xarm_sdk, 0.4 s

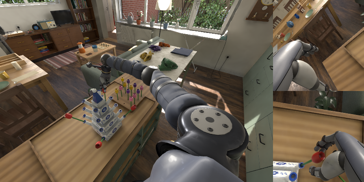R 660 -293 201, -42 36 -83, 85 -17 -50, 39, tips 15 20 125, 24 73 125, 6 74 126, -10 42 58, -22 41 53. L 534 295 454, 0 0 -100, -100 0 0, 96, tips 15 12 123, 21 -106 124, 4 -106 125, -13 -107 122, -28 -104 102. Base. Head -46 43. Camera 108 -59 707, 51 -52 -68, -72 -70 0
right.set_servo_cartesian([660.3, -293.0, 200.5, -148.8, -13.3, 70.8])
right.set_gripper_position(342)
right.move_thumb(15.0, 20.0, 124.8)
right.move_index(23.9, 72.7, 125.3)
right.move_middle(5.8, 74.4, 126.0)
right.move_ring(-10.4, 41.6, 58.0)
right.move_little(-22.2, 40.7, 52.5)
left.set_servo_cartesian([534.0, 295.2, 454.0, -180.0, 0.0, -90.0])
left.set_gripper_position(850)
left.move_thumb(15.1, 12.0, 123.1)
left.move_index(21.1, -105.6, 124.2)
left.move_middle(4.0, -106.2, 125.3)
left.move_ring(-12.5, -106.9, 121.5)
left.move_little(-28.1, -104.4, 102.2)
base.move(0.0, 0.0, 0.0)
head.move(-45.8, 43.0)

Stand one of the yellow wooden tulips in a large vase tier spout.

right.set_servo_cartesian([675.1, -308.5, 231.1, -152.5, -12.6, 73.5])
right.set_gripper_position(405)
right.move_thumb(15.0, 16.1, 124.7)
right.move_index(23.9, 77.3, 125.3)
right.move_middle(5.8, 77.5, 125.2)
right.move_ring(-10.6, 40.9, 61.8)
right.move_little(-21.2, 39.7, 58.5)
left.set_servo_cartesian([534.0, 295.3, 454.0, -180.0, 0.0, -90.0])
base.move(0.2, 0.0, 0.0)
head.move(-45.7, 43.0)
